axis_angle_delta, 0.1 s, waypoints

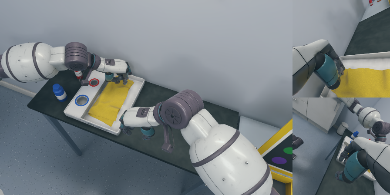R 556 -120 133, 1 0 -100, -6 100 0, 37, tips 21 29 153, 30 87 154, 6 87 154. L 782 67 61, 20 -15 -97, -65 72 -25, 0, tips 30 -54 100, 26 -59 153, 8 -55 93. Base. Camera 314 -240 777, 51 20 -84, 43 -90 4

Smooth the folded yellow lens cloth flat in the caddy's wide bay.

right position: -0.1 0.1 0.0; gripper: 3.7; thumb: 0.0 0.0 0.0; index: 0.0 0.0 0.0; middle: 0.0 0.0 0.0
left position: -0.3 0.1 0.7; rotation: 0.06 0.97 -0.22 0.6; thumb: 0.1 -0.1 0.1; index: 0.0 0.0 0.0; middle: 0.0 0.0 0.1
base: 0.0 0.1 0.0
